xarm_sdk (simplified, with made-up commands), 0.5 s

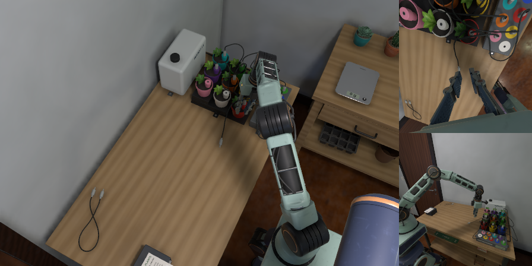R 408 -435 200, 13 15 -98, -85 -50 -19, 24. Base. Camera 179 416 1511, 22 -44 -87, -89 -46 0
arm.set_servo_cartesian([408.1, -435.4, 199.9, -168.9, 3.4, -59.0])
arm.set_gripper_position(151)
base.move(0.0, 0.0, 0.0)

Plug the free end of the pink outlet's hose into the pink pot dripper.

arm.set_servo_cartesian([463.4, -389.5, 103.1, -177.8, 23.1, -73.5])
